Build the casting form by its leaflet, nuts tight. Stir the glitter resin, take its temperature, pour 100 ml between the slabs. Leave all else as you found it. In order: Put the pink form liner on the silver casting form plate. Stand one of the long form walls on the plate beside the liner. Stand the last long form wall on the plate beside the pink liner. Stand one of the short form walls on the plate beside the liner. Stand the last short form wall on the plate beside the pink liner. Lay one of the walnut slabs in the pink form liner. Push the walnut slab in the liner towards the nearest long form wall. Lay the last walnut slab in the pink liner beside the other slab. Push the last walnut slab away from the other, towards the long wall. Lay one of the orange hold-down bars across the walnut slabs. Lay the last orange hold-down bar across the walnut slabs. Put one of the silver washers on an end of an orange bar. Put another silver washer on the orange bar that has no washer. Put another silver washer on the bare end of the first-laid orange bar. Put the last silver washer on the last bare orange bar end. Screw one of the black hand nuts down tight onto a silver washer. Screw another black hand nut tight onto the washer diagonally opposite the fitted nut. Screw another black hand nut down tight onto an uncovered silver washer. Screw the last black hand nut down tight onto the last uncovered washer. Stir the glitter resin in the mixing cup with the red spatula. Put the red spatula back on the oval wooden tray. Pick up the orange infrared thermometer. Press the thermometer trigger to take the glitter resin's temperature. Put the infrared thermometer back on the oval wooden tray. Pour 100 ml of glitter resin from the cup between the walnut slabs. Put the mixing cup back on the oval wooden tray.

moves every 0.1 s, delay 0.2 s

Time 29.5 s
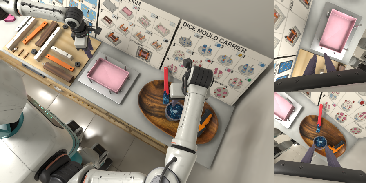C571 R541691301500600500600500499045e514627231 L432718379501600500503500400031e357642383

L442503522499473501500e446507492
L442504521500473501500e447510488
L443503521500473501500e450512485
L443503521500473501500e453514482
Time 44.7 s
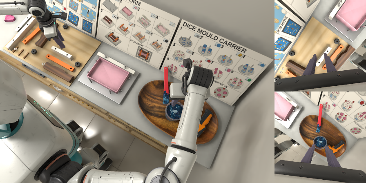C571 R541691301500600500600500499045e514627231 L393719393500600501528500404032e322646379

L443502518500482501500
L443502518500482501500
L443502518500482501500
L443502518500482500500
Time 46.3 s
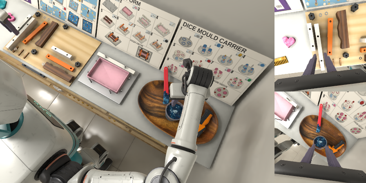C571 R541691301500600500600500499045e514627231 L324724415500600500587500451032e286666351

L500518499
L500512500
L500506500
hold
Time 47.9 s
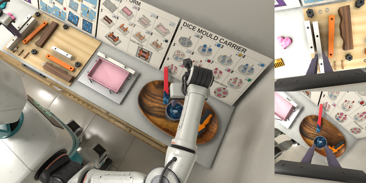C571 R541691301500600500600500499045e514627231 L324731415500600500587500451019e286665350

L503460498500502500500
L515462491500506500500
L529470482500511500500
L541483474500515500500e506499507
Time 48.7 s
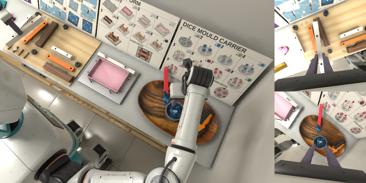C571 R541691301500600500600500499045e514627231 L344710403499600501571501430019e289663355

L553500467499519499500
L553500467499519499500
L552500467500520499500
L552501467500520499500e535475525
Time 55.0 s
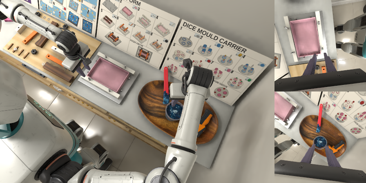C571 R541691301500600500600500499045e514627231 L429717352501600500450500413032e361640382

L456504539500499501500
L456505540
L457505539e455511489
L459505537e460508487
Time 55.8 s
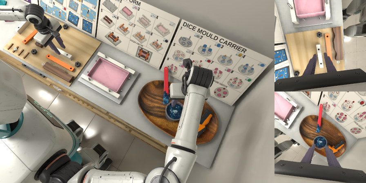C571 R541691301500600500600500499045e514627231 L393722386500600500451500413032e318649378

hold
hold
hold
L500510499
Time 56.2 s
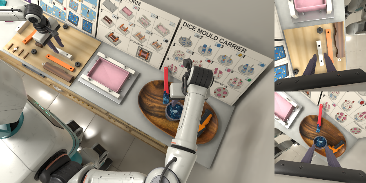C571 R541691301500600500600500499045e514627231 L391724388500600500452500413032e317650377

L500519499
L500518500
L500512501
L500506500
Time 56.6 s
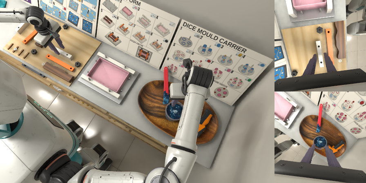C571 R541691301500600500600500499045e514627231 L391728387499600500452500413032e317652378

hold
hold
L500500500500500500468
hold
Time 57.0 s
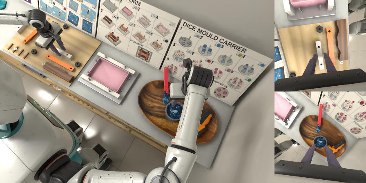C571 R541691301500600500600500499045e514627231 L391731387500600500452500412032e317653378

hold
hold
hold
hold
hold
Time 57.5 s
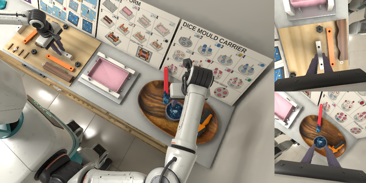C571 R541691301500600500600500499045e514627231 L391731387500600500452500412019e317653378

hold
L500490500
L500478500
L501466500
L504460498500498500500
L516462492500492500500e514483504
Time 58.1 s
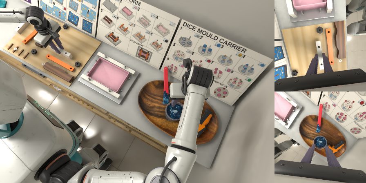C571 R541691301500600500600500499045e514627231 L391725387500600500452500413019e317652377

L531471484500485500500e529479509
L544484477500479500500e542480512
L552495473500475500500e551483512
L554500471499474500500e556486509
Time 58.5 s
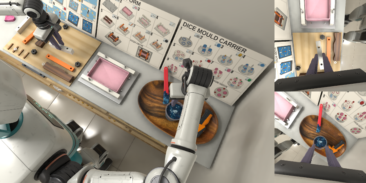C571 R541691301500600500600500499045e514627231 L400711382500600501467500406019e323645379

L555500471499473499500e556487504
L555500471500473499500e556488499
L554500471500473499500e557489494
L554500471500473499500e556492490
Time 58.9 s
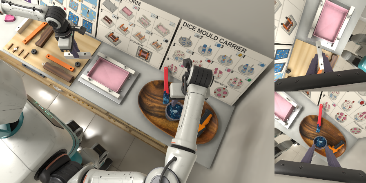C571 R541691301500600500600500499045e514627231 L424710370499600500506500400019e347638383

L555500472500474499500e555494486
L555500472500474498500e555496481
L555500472500473498500e553498477
L554500472500473499500e552500472
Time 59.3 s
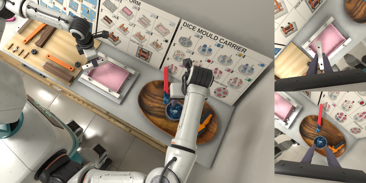C571 R541691301500600500600500499045e514627231 L447710357499600500544501410019e373634378

L554500472500473499500e550502468
L552501473500474499500e547506465
L547503477501477499500e540509465
L529506487501486498500e524508479
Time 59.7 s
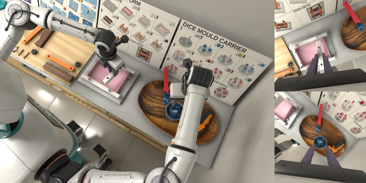C571 R541691301500600500600500499045e514627231 L471710344499600500576501435019e397634365

L511508497e508505494
L502506502
hold
hold
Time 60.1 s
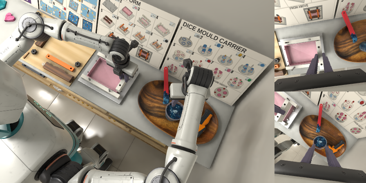C571 R541691301500600500600500499045e514627231 L481713339500600500586500449019e408637355

hold
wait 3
L499499501
hold
hold
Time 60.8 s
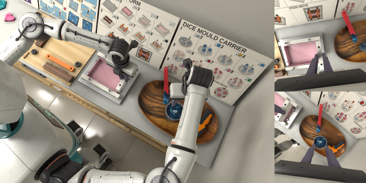C571 R541691301500600500600500499045e514627231 L481713339500600500586500449019e408637356

hold
L501508500
L502516499
L502518499
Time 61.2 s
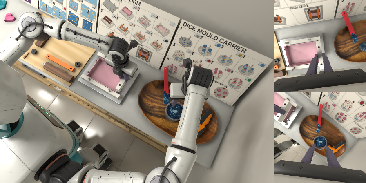C571 R541691301500600500600500499045e514627231 L481713339500600500586500449019e408637356

L502516499
L501514500
L500512500
L498507501
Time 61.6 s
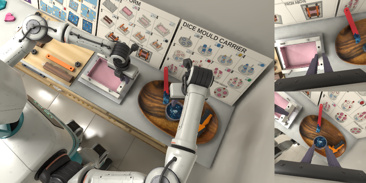C571 R541691301500600500600500499045e514627231 L482720339500600500586500449019e409641356

L497503501
L498503501
L500504500
L500504500
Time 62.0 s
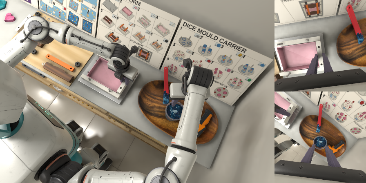C571 R541691301500600500600500499045e514627231 L481724339500600500586500449019e409643357

L500503500
L500502500
hold
hold
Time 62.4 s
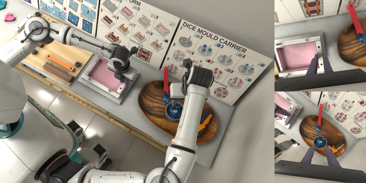C571 R541691301500600500600500499045e514627231 L481726339500600500586500449019e409644357

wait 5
L500501500
L500503500
L500506500
L500507500e502502499
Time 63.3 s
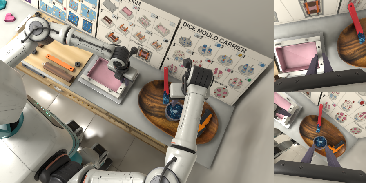C571 R541691301500600500600500499045e514627231 L481726339500600500586500449019e409644357

L500505500e503500498
hold
hold
L500500500500500500510
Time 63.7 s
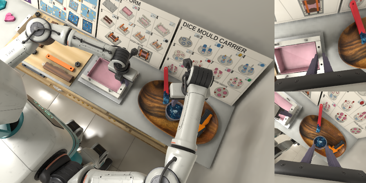C571 R541691301500600500600500499045e514627231 L481729339500600500586500449019e410645357

L500500500500500500508
hold
hold
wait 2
L500498500
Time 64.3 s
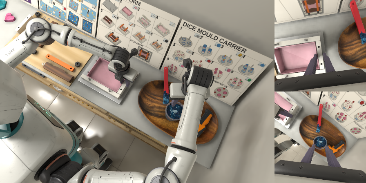C571 R541691301500600500600500499045e514627231 L481729339500600500586500449027e410645356

L500486500
L497475501500500500505
L485473509
L472477518e472480521
L459487527e462483529
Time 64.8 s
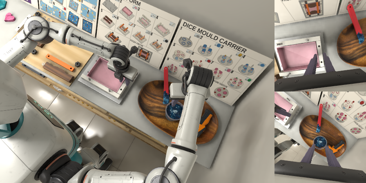C571 R541691301500600500600500499045e514627231 L481723339500600500586500449027e409642357

L451497531e454489532
L448502533499499501500e452494530
L448502533e449496526
L447502533e448498522
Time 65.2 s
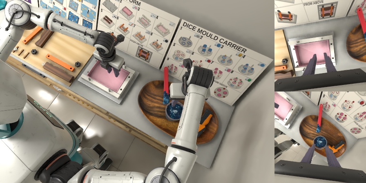C571 R541691301500600500600500499045e514627231 L464717350501600501586500449032e393635369

L447502533e447500518
L447502533e447502514
L447503533e446504510
L448502533e446506506
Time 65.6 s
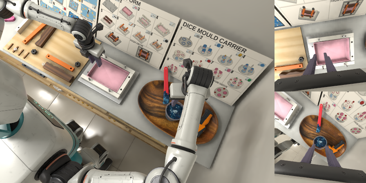C571 R541691301500600500600500499045e514627231 L442717364501600500586499450032e369634379

L448502533e447508502
L448502533e448510498
L448502532e451513495
L448502532e451512491
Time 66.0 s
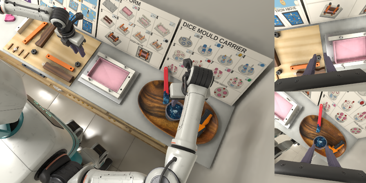C571 R541691301500600500600500499045e514627231 L419718379501600500586499450032e345636382

L448502533
L448502533501499501500
L448501533
L449501533
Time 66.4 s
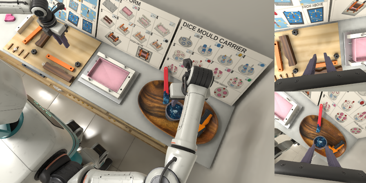C571 R541691301500600500600500499045e514627231 L396719393501600500586499450032e323642378

L449501533
L448502533
L448502533
L448502533
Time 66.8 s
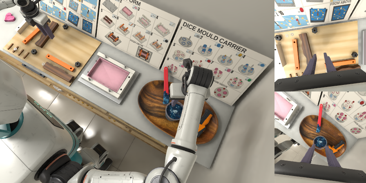C571 R541691301500600500600500499045e514627231 L374720407501600500587499450032e307650372

L448501534
L448501533500499501500
L449502533
L451503532e502498501
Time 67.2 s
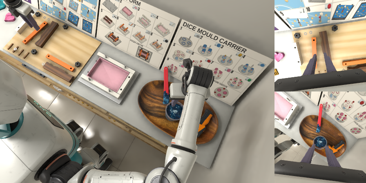C571 R541691301500600500600500499045e514627231 L351720422501600500587499450032e300655367

L457504529e505495503
L474505519e504496503
L491507508
L500505502
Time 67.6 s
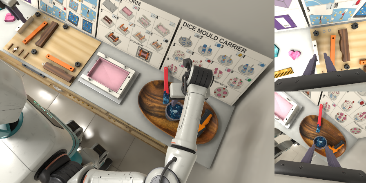C571 R541691301500600500600500499045e514627231 L330722435501600499587499451032e300655367

hold
hold
hold
L501509501
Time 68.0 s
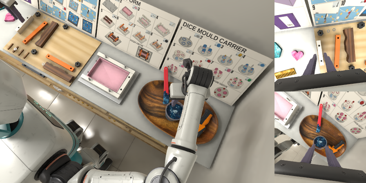C571 R541691301500600500600500499045e514627231 L327724437500600500587500451032e300655367

L501519501
L500519500
L500512500
L500506500
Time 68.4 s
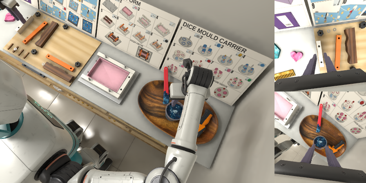C571 R541691301500600500600500499045e514627231 L328728437500600500587500451032e301655367

L500502500
hold
L500500500500500500468
hold
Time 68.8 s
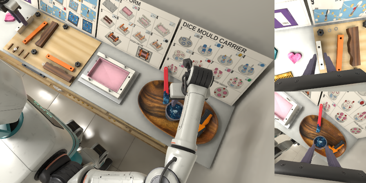C571 R541691301500600500600500499045e514627231 L328731437500600500587500451032e301656367

hold
hold
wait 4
L500490500
L500478500
